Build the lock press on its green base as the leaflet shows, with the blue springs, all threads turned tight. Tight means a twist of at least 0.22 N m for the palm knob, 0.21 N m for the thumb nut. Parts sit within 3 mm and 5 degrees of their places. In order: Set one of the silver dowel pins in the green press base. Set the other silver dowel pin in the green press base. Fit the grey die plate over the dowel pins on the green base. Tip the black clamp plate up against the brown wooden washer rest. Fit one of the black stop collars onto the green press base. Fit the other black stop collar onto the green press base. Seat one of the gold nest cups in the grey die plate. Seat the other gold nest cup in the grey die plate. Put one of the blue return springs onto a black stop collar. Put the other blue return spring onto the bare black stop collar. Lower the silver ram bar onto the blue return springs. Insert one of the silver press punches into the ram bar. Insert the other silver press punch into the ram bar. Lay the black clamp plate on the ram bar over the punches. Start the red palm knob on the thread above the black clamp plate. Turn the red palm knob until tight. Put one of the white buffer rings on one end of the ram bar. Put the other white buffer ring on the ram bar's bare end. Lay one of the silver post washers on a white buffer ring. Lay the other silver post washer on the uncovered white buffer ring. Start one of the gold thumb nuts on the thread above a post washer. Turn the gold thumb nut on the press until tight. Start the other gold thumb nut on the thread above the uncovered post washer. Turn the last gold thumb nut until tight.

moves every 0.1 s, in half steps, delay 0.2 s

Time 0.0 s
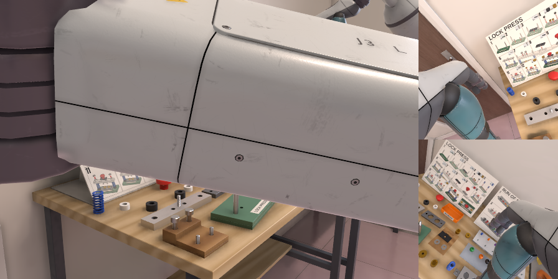C515 R577512521500600501412499547119t521486652i530630654m506630655e689530512 L474526425501600500588499453119t522514652i530370654m506370654e473503304

hold
B495498500
B484492500
B469484500
B459479500
B457478500
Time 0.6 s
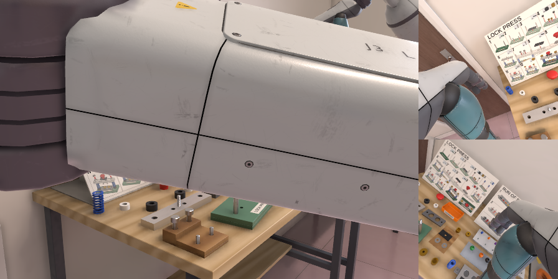C515 R580513520501600501411500547119t521486652i530630654m506630655e692530511 L477527425501600500588499453119t522514652i530370654m506370654e476503304

B464482500
B479490500
hold
hold
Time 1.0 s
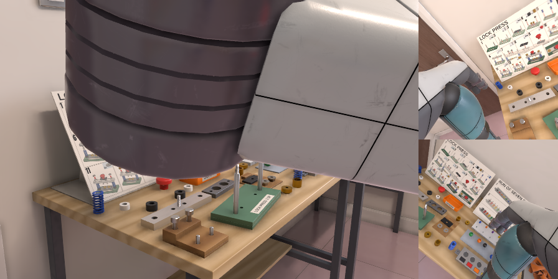C515 R602512520499600501412499547119t521486652i530630654m506630655e710530511 L498525425500600500588500453119t522514652i530370654m506370654e494503304

hold
hold
hold
hold
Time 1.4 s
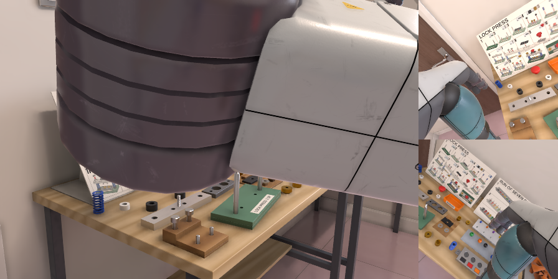C515 R599513520500600501411500546119t521486652i530630654m506630655e712530511 L496527425501600500588499453119t522514652i530370654m506370654e496504304

hold
hold
hold
hold
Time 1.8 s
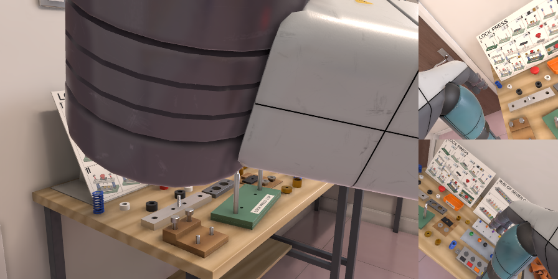C515 R600512520500600501412500547119t521486652i530630654m506630655e712530511 L497526425501600500588499453119t522514652i530370654m506370654e496503304

hold
Ri499500500m500492500
Ri496500500m500468494
Ri493500499m501439471
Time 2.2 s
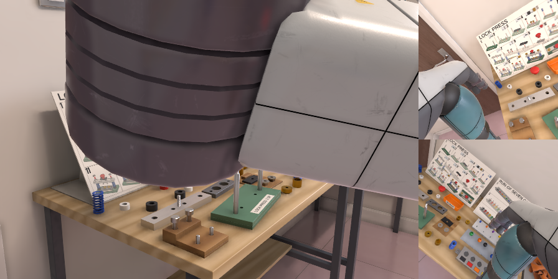C515 R600512520500600501412499547119t521486652i530630654m506630654e712530511 L497526425501600500588500453119t522514652i530370654m506370654e496503304

Ri493500499m502438446
Rm502463453
hold
Rm501497491
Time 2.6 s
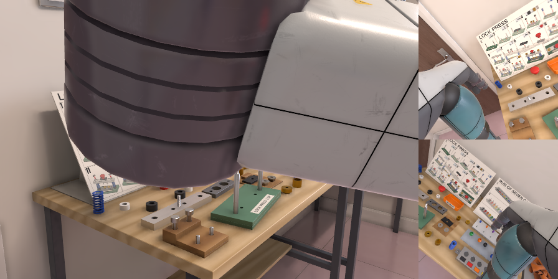C515 R600512520500600501412499547086t521486652i522629653m508557605e712530511 L497526425501600500588499453119t522514652i530370654m506370654e496503304

Rm501499493
hold
hold
hold
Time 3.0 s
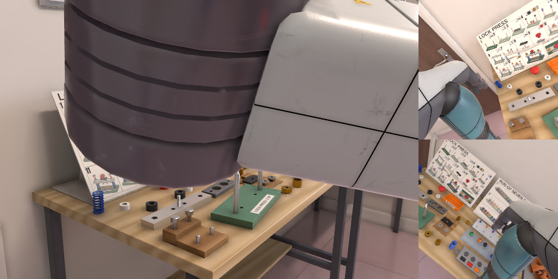C515 R600512520500600501412499547085t521486652i521629653m509555593e712530511 L497526425501600500588499453119t522514652i530370654m506370654e496503304

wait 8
Re494508502
Re489516505
Re487518506
Re483514505
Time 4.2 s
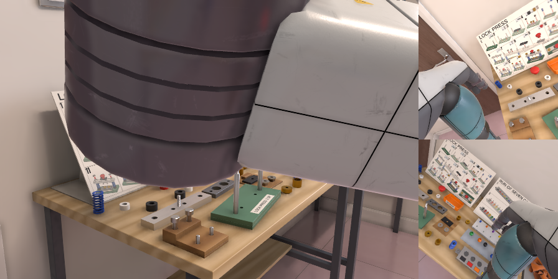C515 R600512520500600501412500547085t521486652i521629653m509555593e711530511 L497526425501600500588500453119t522514652i530370654m506370654e496503304

Re483512505
R499498498e479518507
Re477524508
Re471524508
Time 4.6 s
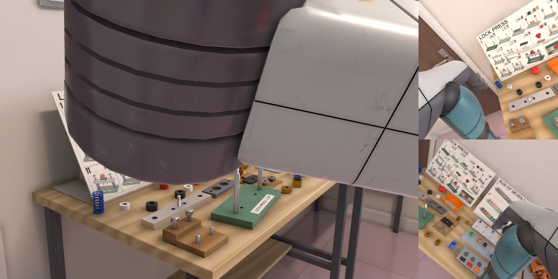C515 R600512520500600501412499547085t521486652i521629653m509555593e708534512 L497526425501600500588500453119t522514652i530370654m506370654e496503304

R498500501e469530509
Re458532509
Re454534509
R499500498e449536509
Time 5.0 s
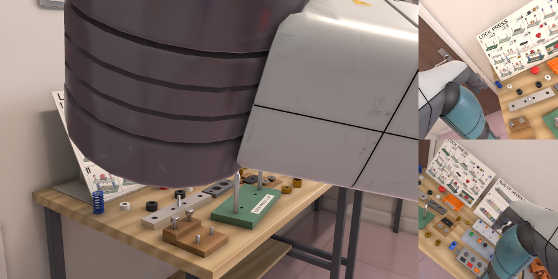C515 R600512520500600501412499547085t521486652i521629653m509555593e702539514 L497526425501600500588499453119t522514652i530370654m506370654e496503304

Re447538508
Re444534507
Re454526504
R500500500
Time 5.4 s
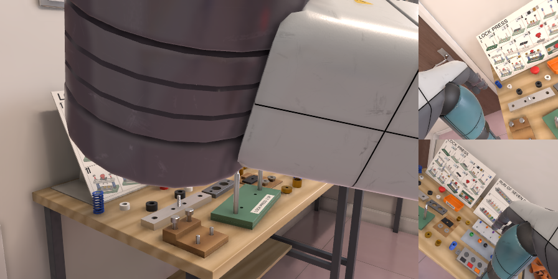C515 R600512520499600501412499547085t521486652i521629653m509555593e692548516 L497526425501600500588499453119t522514652i530370654m506370654e496503304

R500498500
hold
hold
hold
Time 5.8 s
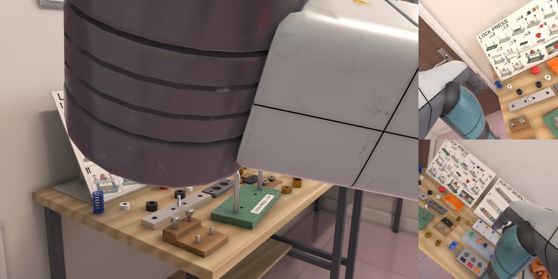C515 R600512520500600501412500547085t521486652i521629653m509555593e686551516 L497526425501600500588500453119t522514652i530370654m506370654e496503304

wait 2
R488500488500498500500t500502501i500491502e513484501 L496500476
R476502473t500506501i500487502e529462501 L491498449
R460506456502494499500t500509501i500486501e546440500 L487498419
R448512444500490500500t500511501i500489500e541434500 L484498402
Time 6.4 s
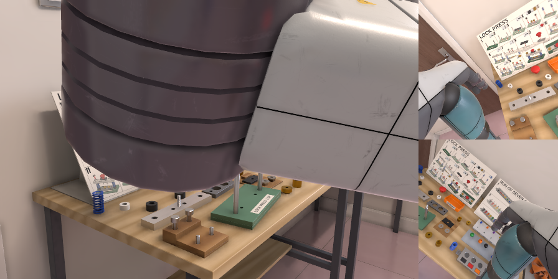C515 R597513518500600500411500546079t521488652i522621654m509555593e689547517 L496526420500600500588500453119t522514652i530370654m506370654e496504299

R438518435501488502500t500511501i500490500e512450503 L482498392
R430524432499488503500i500490498e480474509 L481498390
R426528429499486503500t500504499i501489492e438508513 L481498390
R427528427498486501500t500506499i502490486e426516514 L481498390
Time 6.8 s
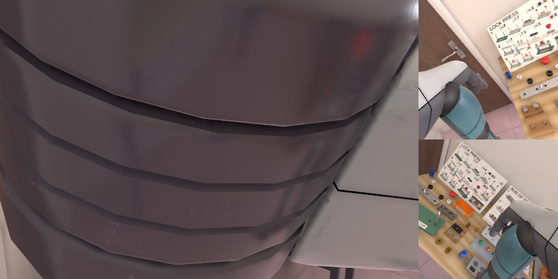C515 R586516506501600502408500539058t522502654i522606654m509555593e692537517 L493525399500600501588500453119t522514652i530370654m506370654e499507278

R427530427498486501500t500509500i503491484e427512512 L479498389
R430528428500486500500t500508498i502492489e426514510 L481498389
R431530430501486502500t500509492i501491495e413526505 L483496388
R431532430501486502500t502511484i501491499 L483496388
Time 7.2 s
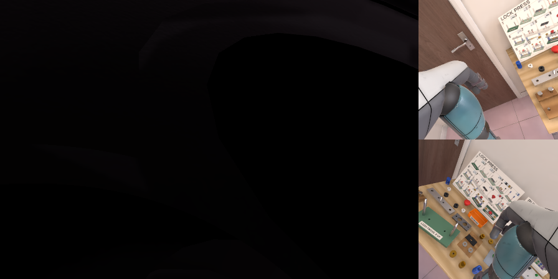C515 R572521493500600501405500532044t522509653i524593638m509555593e680539520 L489525379500600500588500453119t522514652i530370654m506370654e504510261

R431534430498486501500t502511482i501490500 L481498389
R431534430500486500500t502510488i501495500 L481498389
R432534431500486500500t501509495i501495500 L481498389e570516414
R432536431500486500500t500509499 L483498390e574512414
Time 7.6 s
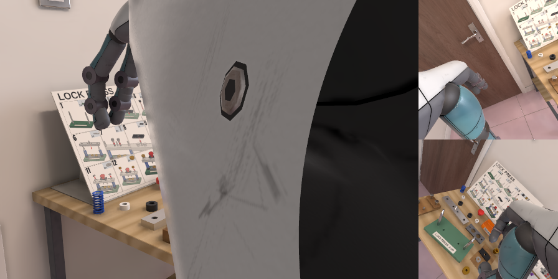C515 R558528479500600501402500522024t524523636i526581635m509555593e661545520 L485525356500600500588500453119t522514652i530370654m506370654e516514240

R432538433500486500500 L483496390
R434538432501486502500t500507499i500499500 L483496394
R434540432501486502500t500503499 L485498409
R434542432498486501500t500502500 L487498425
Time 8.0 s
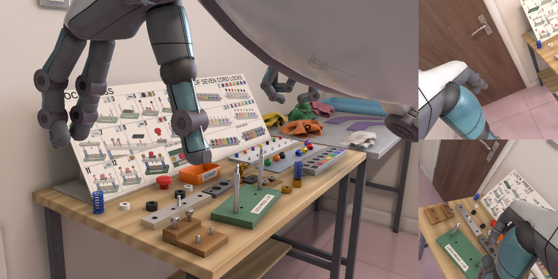C515 R542537463500600501401500511012t524534634i527578635m509555593e639552516 L481524331500600500588500453119t522514652i530370654m506370654e534518218

R433544435498486501500t500502500 L490500446
R436544436501486502500t500499500i500498500 L492500466
R436546436501486502500t501503498i501495498m500500498 L497500484
R436550436501486502500t500502500i499500500m500499500
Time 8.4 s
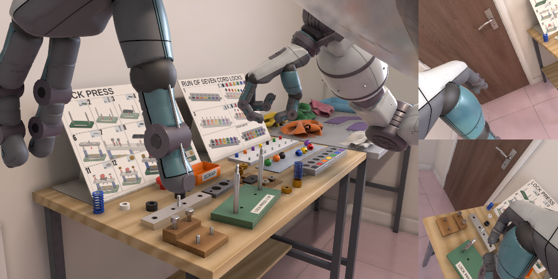C515 R530544452500600501400500502009t524537633i526578635m509555593e627556512 L479524319500600500588500453119t522514652i530370654m506370654e542520212

R437552438500486500500t500503499i500499499m500499500 L500500500
R439554439498488501500t500501501i500503501m500500501e452526468
R441558438499488503500i500502501
R443562442501486502500
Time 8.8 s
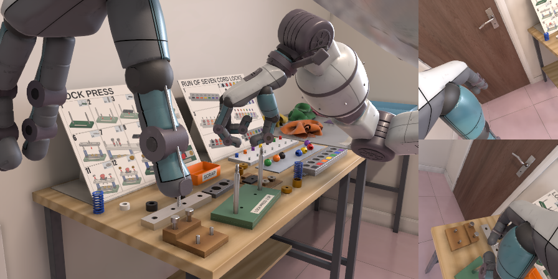C515 R517554439500600501400500492005t524539632i527575634m509554592e614562505 L479524318500600500588500453119t522514652i530370654m506370654e543520211

R446566445501486502500
R449570448499486503500
R455574456499488503500e481554460
R463576464498488501500e489556463
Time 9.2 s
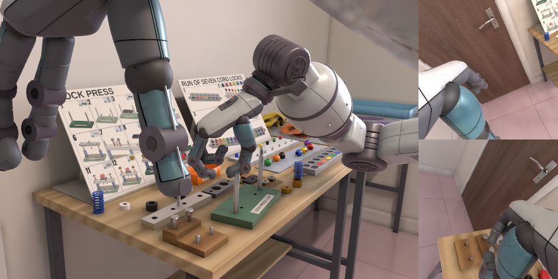C515 R505567427500600502401500483006t524539633i527577636m509554593e605568498 L478524318500600500588500453119t522514652i530370654m506370654e543520211

R476568475498490501500
R485556485501492502500
R495542493
R497530497
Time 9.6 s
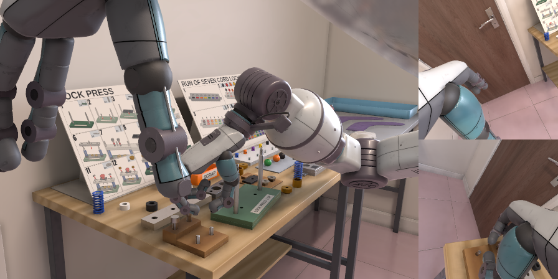C515 R498582420500600501403500475006t524539633i527577636m509554593e602578491 L478524318500600500588500453119t522514652i530370654m506370654e543520211

R500516500
R500506500
hold
hold
